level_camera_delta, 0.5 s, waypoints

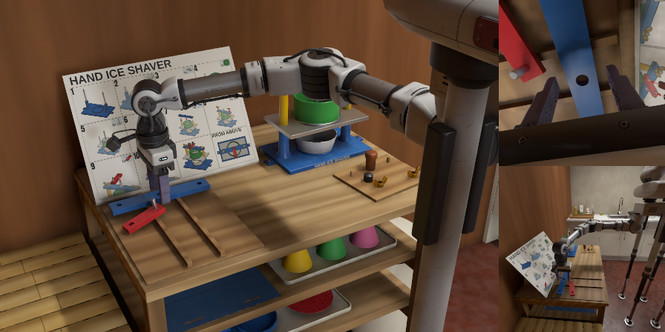R -218 703 1199, 2 100 0, -46 1 89, 60. Camera 740, -1 47 88, 100 2 0

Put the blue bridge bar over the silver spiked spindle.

R500512500500500500460
